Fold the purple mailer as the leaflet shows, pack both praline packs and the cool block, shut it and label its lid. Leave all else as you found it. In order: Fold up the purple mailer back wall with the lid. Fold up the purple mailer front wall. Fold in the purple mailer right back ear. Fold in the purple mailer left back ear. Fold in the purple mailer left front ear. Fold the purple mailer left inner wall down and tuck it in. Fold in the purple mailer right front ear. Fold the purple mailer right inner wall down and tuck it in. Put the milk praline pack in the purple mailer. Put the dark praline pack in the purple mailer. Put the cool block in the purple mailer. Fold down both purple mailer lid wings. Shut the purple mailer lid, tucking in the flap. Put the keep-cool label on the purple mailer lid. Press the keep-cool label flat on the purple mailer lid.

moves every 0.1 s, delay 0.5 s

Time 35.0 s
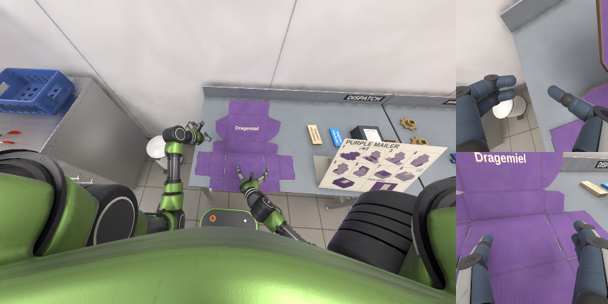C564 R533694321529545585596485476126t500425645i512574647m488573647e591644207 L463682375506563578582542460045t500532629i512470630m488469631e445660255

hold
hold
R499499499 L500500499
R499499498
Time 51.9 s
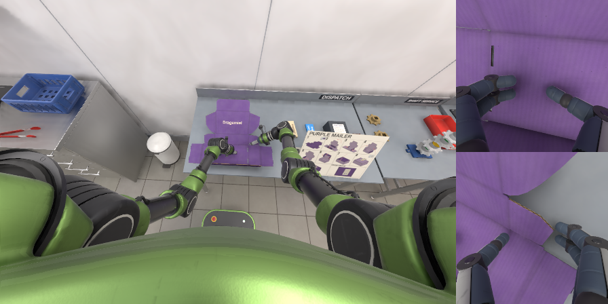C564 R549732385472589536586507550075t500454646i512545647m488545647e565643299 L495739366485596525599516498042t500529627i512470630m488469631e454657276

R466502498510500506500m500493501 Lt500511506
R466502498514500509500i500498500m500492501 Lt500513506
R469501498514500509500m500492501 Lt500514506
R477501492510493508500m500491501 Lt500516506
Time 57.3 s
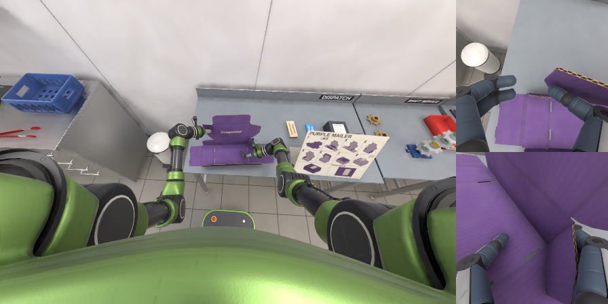C564 R530733376437551559549467581076t500453645i512546646m488545647e562650288 L458704389498582557600500503045t500532630i512470630m488469631e445659270

L476531494507529528500
Rm500497500 L486536500507534526500
L500540506506537523500
L513543512505538519500
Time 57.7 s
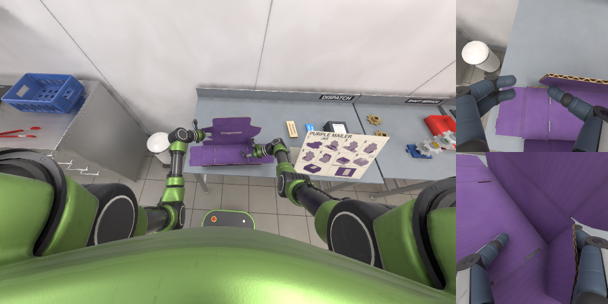C564 R530733376437551559549467581075t500453645i512546646m488546647e562650288 L459704380498582558600501502044t500531629i512470630m488469631e445660261

L525544518504537514500
Rt500500501 L534543521503533509500
Ri500492500 L541540521503527504500
L536531509503518501500
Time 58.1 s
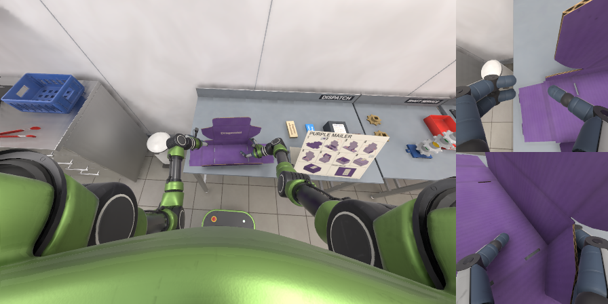C564 R530733376437551559549468581075t500453645i512546646m488546647e563650288 L452712377493576565593529476045t500532630i512470630m488469631e445660259

L522519490502510500500
Rm500498500 L509508477500502498500
L504501476498495493500
Rt500499500 L505497482497490489500
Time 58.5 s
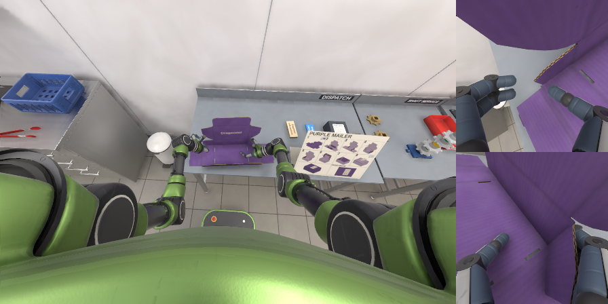C564 R530733376437551559549468581076t500453645i512546646m488546647e563650288 L458726382508572569569546444046t500532630i512470630m488469631e445659269

L506497487497487487500
L507497489497486486500m500501500
L507496489497485486500
L508496489496485485500
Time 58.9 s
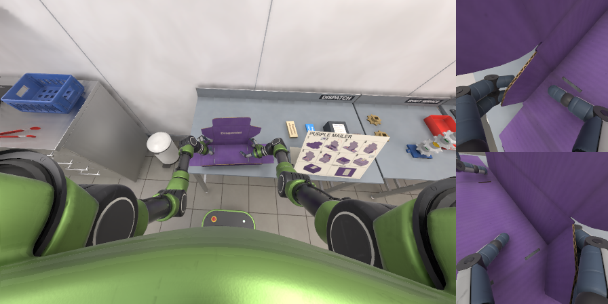C564 R530733376437551559549468581075t500453646i512546646m488546647e562650287 L467734381518570569559548435046t500532630i512470630m488469631e445658272

L510496490496485485500
L511496492496486485500m500502499
L511496492497486486500m500503499
Rm500497501 L511496493497486486500
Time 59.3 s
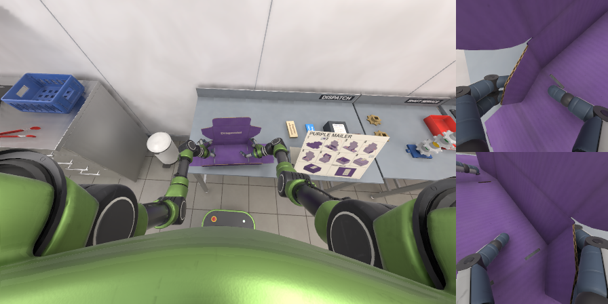C564 R530733376437551559549468581076t500453645i512546646m488546646e563650288 L469734376518570569572538442046t500532630i512470630m488468631e445659267

L511496493497485486500
L511496494496485485500m500503499
Ri500491500 L511495495496484484500
Rt500498501m500498500 L511495497496483483500m500505499
